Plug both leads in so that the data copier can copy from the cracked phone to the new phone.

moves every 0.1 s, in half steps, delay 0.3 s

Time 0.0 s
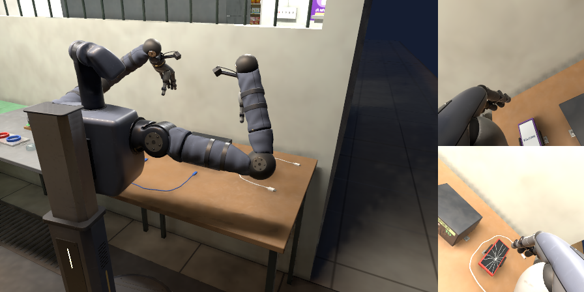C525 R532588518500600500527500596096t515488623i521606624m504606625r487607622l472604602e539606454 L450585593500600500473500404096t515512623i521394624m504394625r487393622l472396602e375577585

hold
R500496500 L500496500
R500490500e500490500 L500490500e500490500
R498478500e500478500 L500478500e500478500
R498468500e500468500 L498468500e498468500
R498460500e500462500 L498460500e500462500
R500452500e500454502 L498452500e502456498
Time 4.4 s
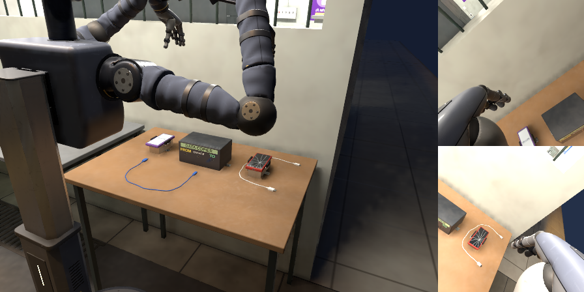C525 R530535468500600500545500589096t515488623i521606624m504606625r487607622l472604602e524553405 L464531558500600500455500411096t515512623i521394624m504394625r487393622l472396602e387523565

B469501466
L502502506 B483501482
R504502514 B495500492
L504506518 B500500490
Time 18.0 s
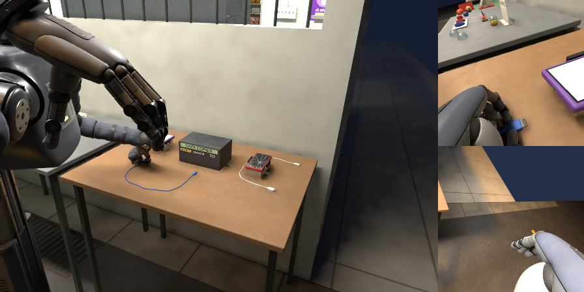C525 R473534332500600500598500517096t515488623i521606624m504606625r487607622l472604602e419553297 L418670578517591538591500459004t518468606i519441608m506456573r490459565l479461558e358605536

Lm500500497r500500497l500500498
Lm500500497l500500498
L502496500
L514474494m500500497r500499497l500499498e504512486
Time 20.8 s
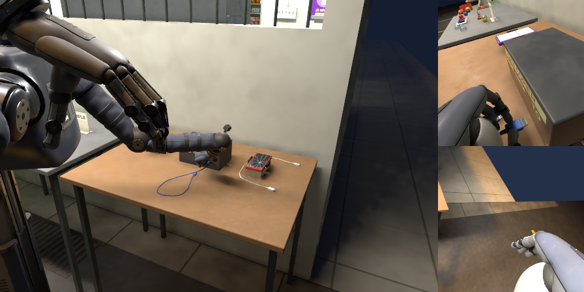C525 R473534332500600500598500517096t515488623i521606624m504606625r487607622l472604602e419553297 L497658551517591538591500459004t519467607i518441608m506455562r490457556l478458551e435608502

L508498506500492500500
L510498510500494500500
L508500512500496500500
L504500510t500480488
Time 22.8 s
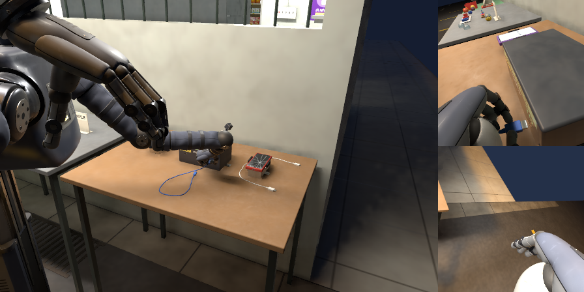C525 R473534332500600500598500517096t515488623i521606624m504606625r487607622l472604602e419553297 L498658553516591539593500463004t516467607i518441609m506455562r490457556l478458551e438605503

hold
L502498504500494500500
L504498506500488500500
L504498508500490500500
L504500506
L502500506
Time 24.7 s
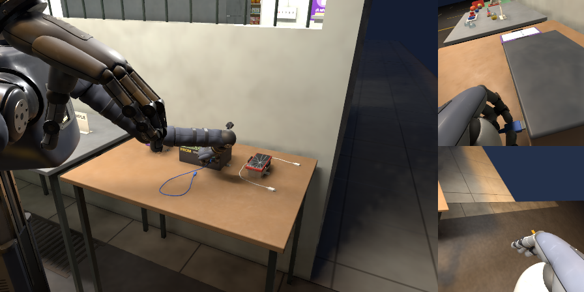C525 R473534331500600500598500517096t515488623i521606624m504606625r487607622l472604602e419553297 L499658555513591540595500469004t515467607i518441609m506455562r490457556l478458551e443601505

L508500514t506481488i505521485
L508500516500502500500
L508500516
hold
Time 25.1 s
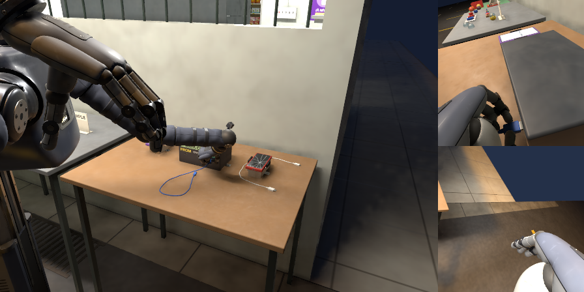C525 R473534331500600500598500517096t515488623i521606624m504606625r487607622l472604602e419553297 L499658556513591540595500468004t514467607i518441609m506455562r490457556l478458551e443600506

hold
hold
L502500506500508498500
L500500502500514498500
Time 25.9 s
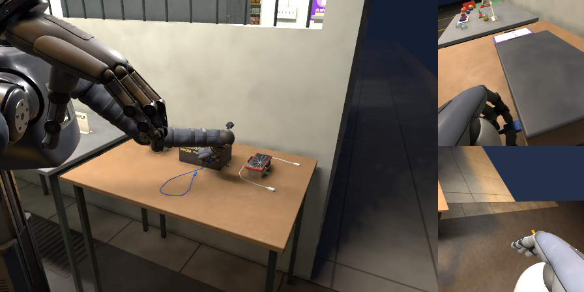C525 R473534332500600500598500518096t515488623i521606624m504606625r487607622l472604602e419553297 L500658557517591538592499461004t515467607i518441609m506455562r490457556l478458551e441603505

L498500496
hold
hold
L500500500t502484492i503516490
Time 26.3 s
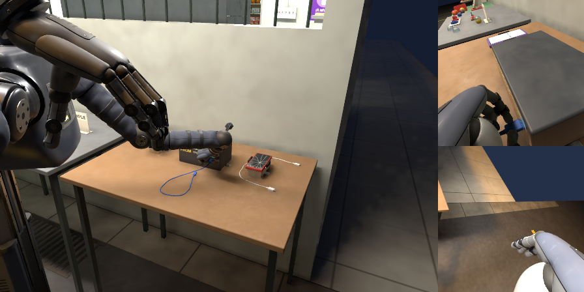C525 R473534332500600500598500518096t515488623i521606624m504606625r487607622l472604602e419553297 L499658556519590538590500456004t518467607i518441609m506455562r490457556l478458551e437606505

L500500502t501494497i501506497
Lt500501500i500499500
L500496502t500503500i499498500
L496474494t500504501i499496500e492506506
L488454484500498502500t500505500i499496500
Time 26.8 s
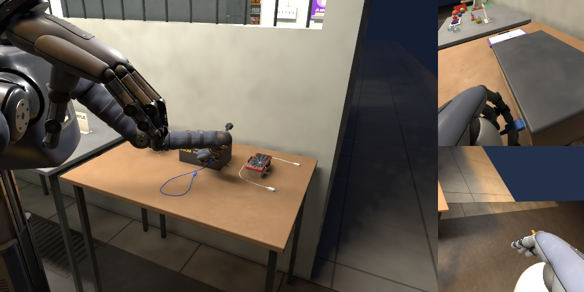C525 R473534332500600500598500517096t515488623i521606624m504606625r487607622l472604602e419553297 L499658556519591538590500456004t518467607i519441609m506455562r490457556l478458551e437606505

L468454464500490502500t499507499i499491499m500501505r500500503l500502504
L448468446500480500500t499504499m500501506r500501504l500501503e472530462
L438500442500476500500m500500506r500502507l501502506e472532438
L442530446500476502500m500500506r500501504e476524430
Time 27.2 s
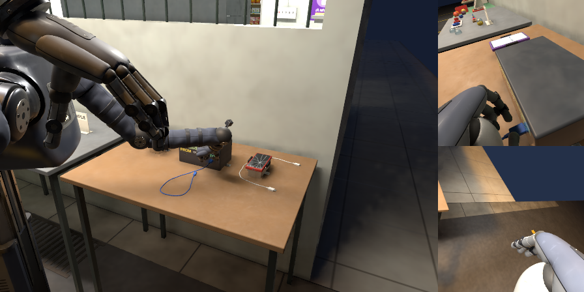C525 R473534332500600500598500517096t515488623i521606624m504606625r487607622l472604602e419553297 L498653555518591538590500457010t518472608i518438609m506455562r490457556l478458551e435607505

L454546460500480502500m500500506r500500504l500500503e480516456
L470546474500486502500r500500502l500500502e482512486
L484530488r500500502l500500502
Lr500500502l501501502
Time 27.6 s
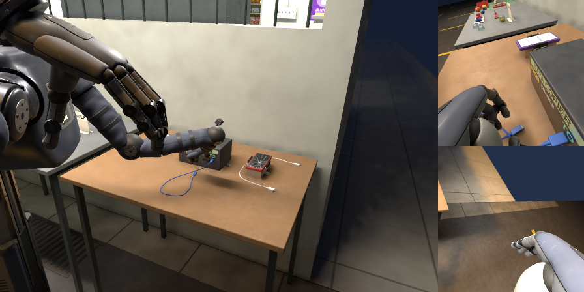C525 R473534331500600500598500517096t515488623i521606624m504606625r487607622l472604602e419553297 L486652543512591540596500471017t517476607i517431608m506456570r490459562l479460556e429613494

Lr500500502
Lr500501501
L500500502
L500500516500496500500
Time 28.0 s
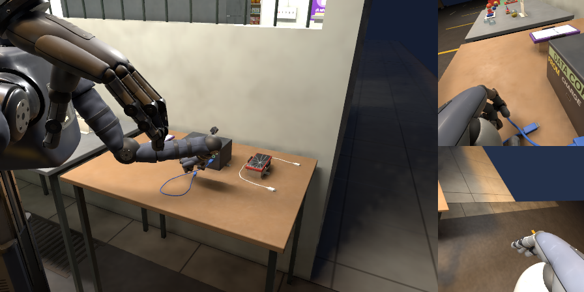C525 R473534332500600500598500517096t515488623i521606624m504606625r487607622l472604602e419553297 L482658540509591541597501477017t517476607i517430608m506456574r490459564l478460558e427615492

L498496532500494498500
L498494540500492498500
L496498538500492500500
L498510530500494500500
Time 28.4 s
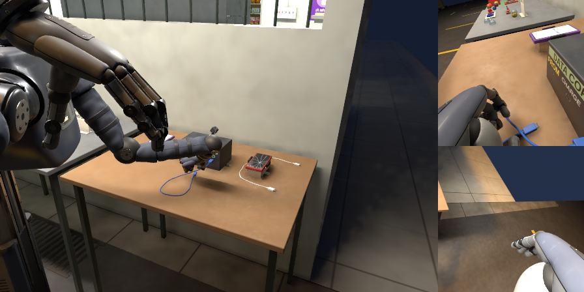C525 R473534331500600500598500517096t515488623i521606624m504606625r487607622l472604602e419553297 L482658541508591541598501478017t517476607i517430608m506456574r490460566l479461559e427615493

L498520524500496500500
L500530512
L500536502
L502534492
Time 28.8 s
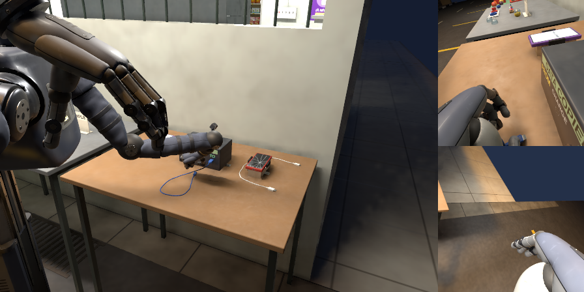C525 R473534332500600500598500517096t515488623i521606624m504606625r487607622l472604602e419553297 L481658549507591541599500484017t517476607i517430608m506456574r490460566l479461559e429613497

L504528484
L504526482
L504524484
L502514490
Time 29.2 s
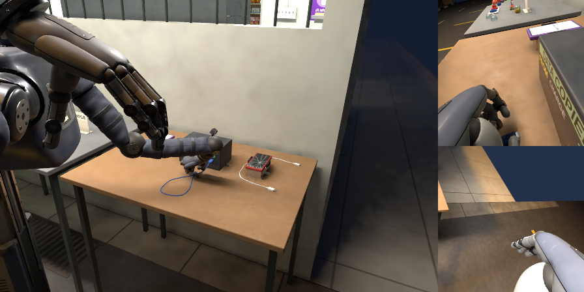C525 R473534332500600500598500517096t515488623i521606624m504606625r487607622l472604602e419553297 L481664550506591541599500485017t517476607i517430608m506456574r490460566l479461559e431612498

Lt499499499
hold
hold
L498502500
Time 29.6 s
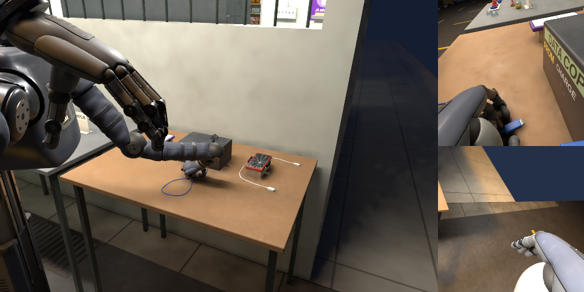C525 R473534332500600500598500517096t515488623i521606624m504606625r487607622l472604602e419553297 L482670547506591542599500485017t517476607i517430608m506456574r490460566l479461559e432611496

hold
L500502500t500501500
hold
hold
L500500502t500501501
Li500501500
L500500500
L500500500t499500501
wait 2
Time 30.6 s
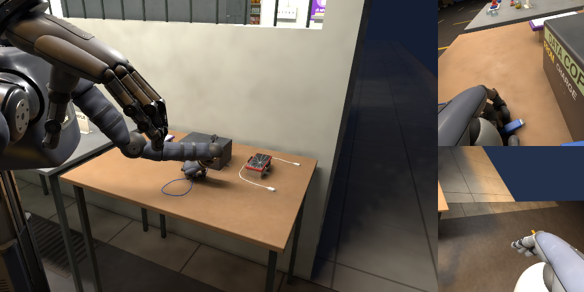C525 R473534332500600500598500517096t515488623i521606624m504606625r487607622l472604602e419553297 L482670547507591541599500484017t517475606i517431607m506456574r490460566l479461559e432612496

L500500500
L500498500i500499500
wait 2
Lt500501499
hold
Lt501496499i500504500
Li500505500
Lt501496500
L500502500t500498500i500505500
Lt500498500i501505500
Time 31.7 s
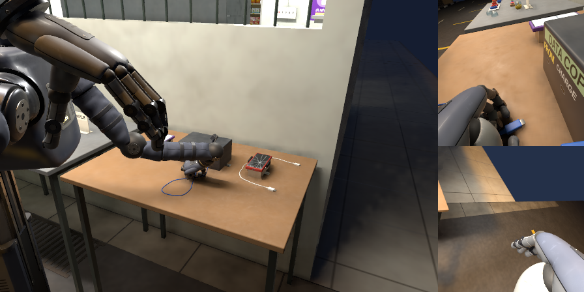C525 R473534332500600500598500517096t515488623i521606624m504606625r487607622l472604602e419553297 L482670547506591541599500484017t517475606i517431607m506456574r490460566l479461559e431612496

Li501505500
Lt500497500i501505500
Lt500497500i500505500
Lt500497500i500505500
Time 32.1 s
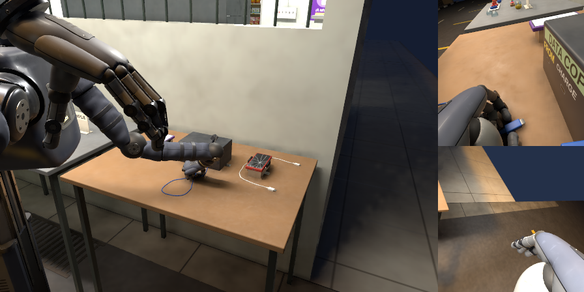C525 R473534332500600500598500517096t515488623i521606624m504606625r487607622l472604602e419553297 L482670547506591541599500484009t517471606i518437608m506456574r490460566l479461559e432612496

Lt500497500i500505500
Lt501497499i501504498
Lt501488494i502512493m500500497r500499498l500499498
Lt502480489i504518487r500500497l501500497
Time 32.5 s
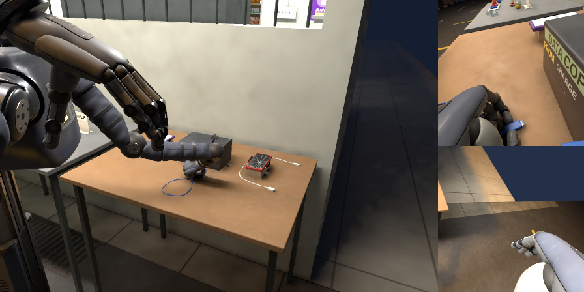C525 R473534332500600500598500517096t515488623i521606624m504606625r487607622l472604602e419553297 L482670547507591541599500484003t517468606i518443608m506456574r490460566l479461559e432612496

Lt502479487i504520486m500500497
Lm500500497r500500497l501500498
Lt502479487m500500497r500500497l500500498
Lm500500497l500500498
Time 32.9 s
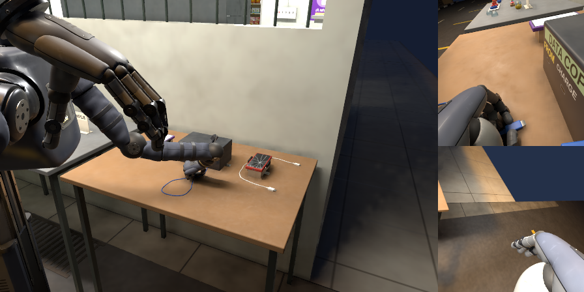C525 R473534332500600500598500517096t515488623i521606624m504606625r487607622l472604602e419553297 L482670547507591541599500484002t518467606i518444608m506456572r490459564l479461558e431612496

Li504521485m500500497r500500497l500500498
hold
L496500504t502478487m500500497r500499497l500499498
L474492522500502500500
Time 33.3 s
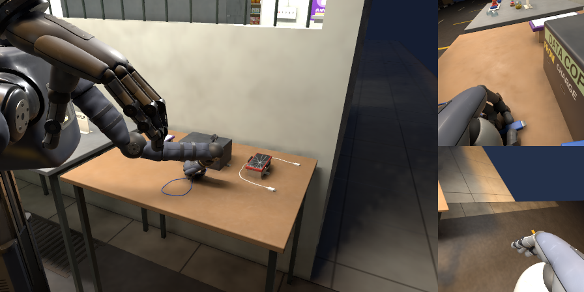C525 R473534332500600500598500517096t515488623i521606624m504606625r487607622l472604602e419553297 L482670546506591541599500484001t518466607i519443609m506456568r490460561l479461555e432612496

L448484540502504500500t503478486m500500497l500499498
L430480550502506500500m500499498r499499499e424538522
L420480552500508500500e416534526
L416482552500510500500
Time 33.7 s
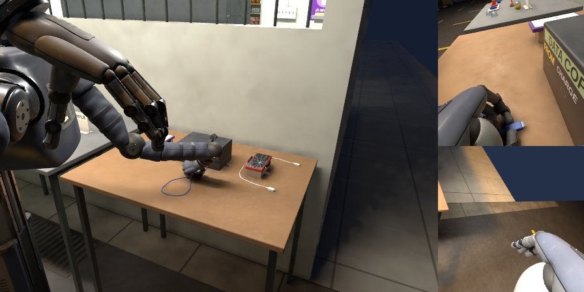C525 R473535331500600500598500517096t515488623i521606624m504606625r487607622l472604602e419553297 L480669548507591541599500484001t517466607i519444609m506456565r490459558l479460553e429613497

L414484548500510500500i505522484r500499499l500499499
L414486546500510500500
L412486546502510500500
L412486546502512500500
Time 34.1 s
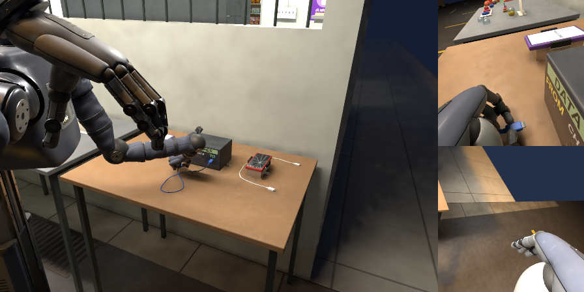C525 R473534332500600500598500518096t515488623i521606624m504606625r487607622l472604602e419553297 L466665558509591541598500479002t517466607i519443609m506455563r490459557l478459552e411621501

L412486546500512500500e412502522
L412486546500510502500e414496522
L414486546502510502500e418492518
L418486544502508500500e422488514
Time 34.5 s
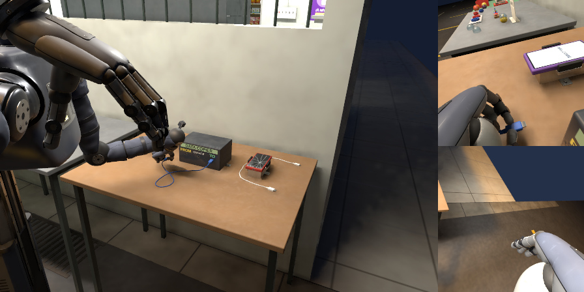C525 R473534332500600500598500518096t515488623i521606624m504606625r487607622l472604602e419553297 L444662569513590540595500469002t517466607i518444610m506455563r490458556l478458551e392624505

L426488544500508500500
L454494546500506500500
L484502544500504500500
L500504528
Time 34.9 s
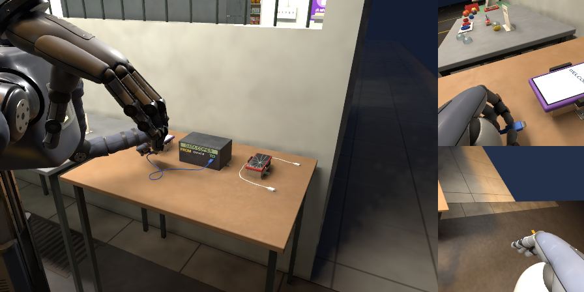C525 R473534332500600500598500517096t515488623i521606624m504606625r487607622l472604602e419553297 L426659579516590540593500462002t517466607i518444610m506455563r490458556l478458551e373622509

hold
L500500500
hold
hold
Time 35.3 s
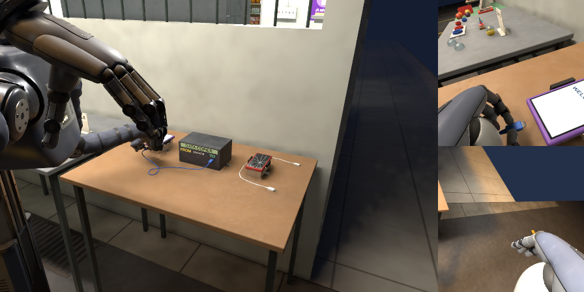C525 R473534332500600500598500517096t515488623i521606624m504606625r487607622l472604602e419553297 L420658588518591539591500459002t517466607i518444610m506455563r490458556l478458551e369621512

hold
hold
hold
hold
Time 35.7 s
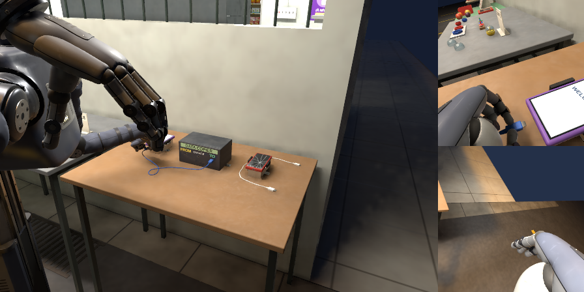C525 R473534331500600500598500517096t515488623i521606624m504606625r487607622l472604602e419553297 L420658588517590539591500459002t517466607i518444610m506455563r490458556l478458551e369621512

hold
hold
hold
hold
hold
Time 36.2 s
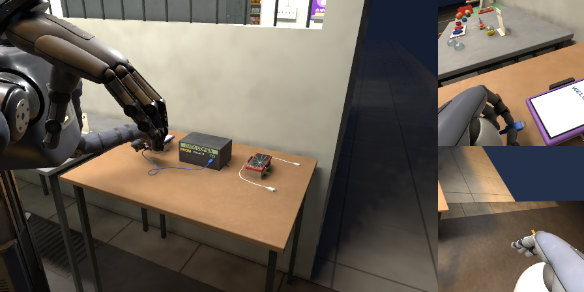C525 R473534332500600500598500517096t515488623i521606624m504606625r487607622l472604602e419553297 L420658588517590539591500459002t517466607i518444610m506455563r490458556l478458551e369621512

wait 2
L502498504500498500500
L506498508500494500500
L508498512
L508498512500498500500
L504498510
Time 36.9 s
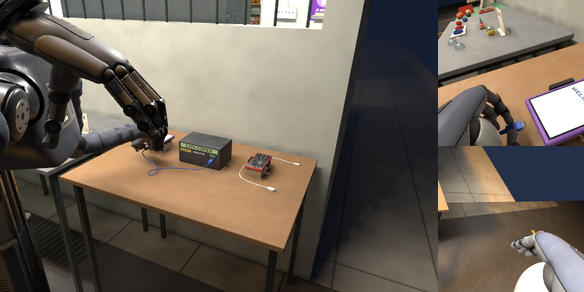C525 R473534332500600500598500517096t515488623i521606624m504606625r487607622l472604602e419553297 L420658588517590539592500460002t517466607i518444610m506455563r490458556l478458551e370621512

L502500508
L502500506
L502500506
L504500506
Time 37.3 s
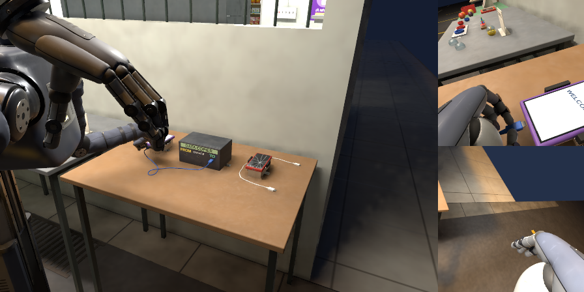C525 R473534332500600500598500517096t515488623i521606624m504606625r487607622l472604602e419553297 L421658591516590539592500462002t517466607i518444610m506455563r490458556l478458551e372621514

L504500506
hold
hold
L504500506500498500500
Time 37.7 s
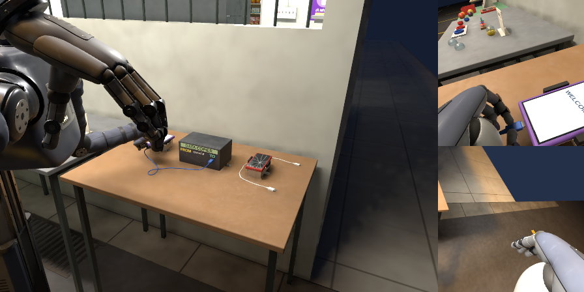C525 R473534331500600500598500517096t515488623i521606624m504606625r487607622l472604602e419553297 L421658591516591539593500462002t517466607i518444610m506455563r490458556l478458551e373621515

L504500508
L504500510500498500500
L506500510500496500500
L506500512
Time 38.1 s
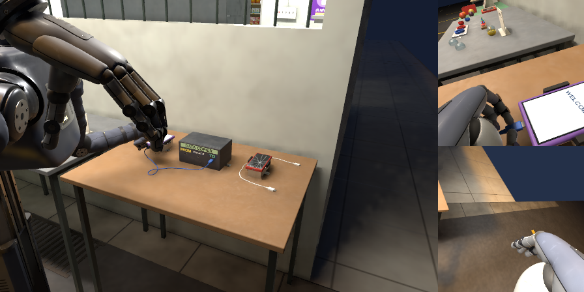C525 R473534331500600500598500518096t515488623i521606624m504606625r487607622l472604602e419553297 L422658591516591539593500463002t517466607i518444610m506455563r490458556l478458551e374621515

L508500514502498498500
L508500514502498498500
L508502514500498500500
L508502512500498500500
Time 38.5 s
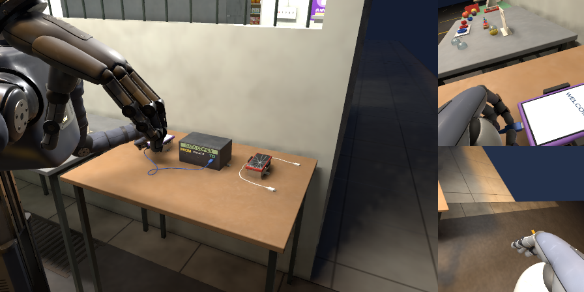C525 R473534331500600500598500518096t515488623i521606624m504606625r487607622l472604602e419553297 L422658592515591540594500465002t516466607i518443610m506455563r490458556l478458551e375621515

L508500512500498500500
hold
hold
hold
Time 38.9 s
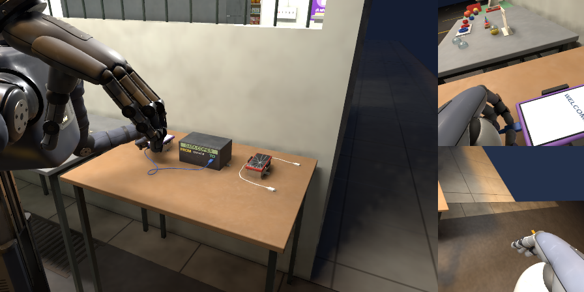C525 R473535331500600500598500518096t515488623i521606624m504606625r487607622l472604602e419553297 L422658593514591540594500467002t515466607i518443610m506455563r490458556l478458551e377621516

L506502510
hold
hold
hold
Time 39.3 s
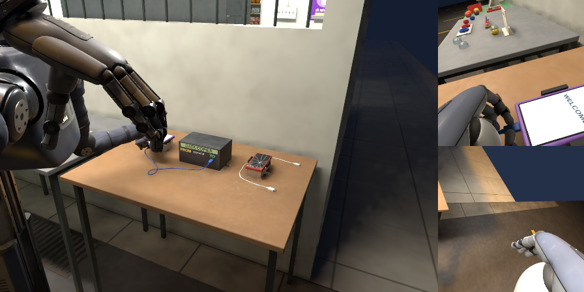C525 R473535331500600500598500517096t515488623i521606624m504606625r487607622l472604602e419553297 L422658593514591540594500467001t514465606i518443610m506455563r490458556l478458551e377621516

Lt505480488i505522482r500499500
hold
L504502506500504498500
L502502502500512498500
